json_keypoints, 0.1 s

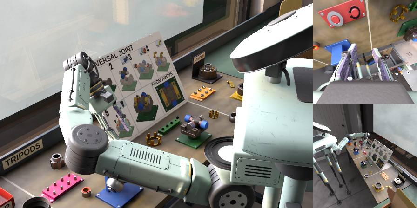R 579 -259 133, -53 8 -85, -57 -77 28, 43. Base. Camera 236 847 876, 17 -86 -49, -98 -20 0
{"arm": {"points": [642.6, -268.8, 234.1, 597.2, -234.6, 123.8, 561.4, -283.3, 141.4]}, "base": [0.0, 0.0, 0.000]}

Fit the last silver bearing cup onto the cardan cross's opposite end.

{"arm": {"points": [661.7, -229.8, 230.6, 606.4, -197.4, 124.4, 579.0, -251.7, 140.8]}, "base": [-0.1, -0.1, 0.000]}
